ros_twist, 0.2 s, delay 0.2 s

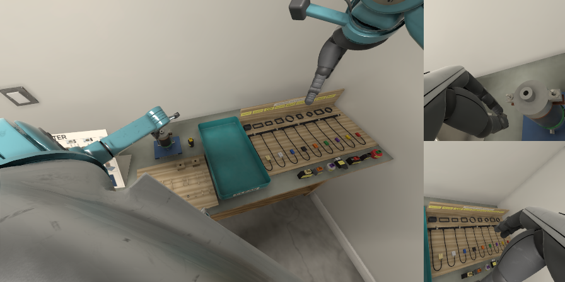R 459 22 577, 0 0 -100, 100 0 0, 96, tips 15 -12 123, 21 106 124, 4 106 125. L 341 541 174, 0 3 -100, -5 -100 -3, 0, tips 15 -36 125, 16 -56 126, 7 -44 65. Base. Camera 76 41 782, 51 33 -79, 55 -84 0

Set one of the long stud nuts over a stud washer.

right_twist: {linear: {x: 0.000, y: 0.000, z: 0.000}, angular: {x: 0.00, y: 0.00, z: 0.00}}
right_gripper: {position: 0.096}
right_thumb: {thumb_x: 0.000, thumb_y: 0.000, thumb_z: 0.000}
right_index: {index_x: 0.000, index_y: 0.000, index_z: 0.000}
right_middle: {middle_x: 0.000, middle_y: 0.000, middle_z: 0.000}
left_twist: {linear: {x: 0.009, y: 0.018, z: -0.067}, angular: {x: 0.00, y: 0.00, z: 0.00}}
left_gripper: {position: 0.000}
left_thumb: {thumb_x: 0.000, thumb_y: 0.000, thumb_z: 0.000}
left_index: {index_x: 0.000, index_y: 0.000, index_z: 0.000}
left_middle: {middle_x: 0.000, middle_y: 0.000, middle_z: 0.000}
cmd_vel: {linear: {x: 0.000, y: 0.000}, angular: {z: 0.00}}
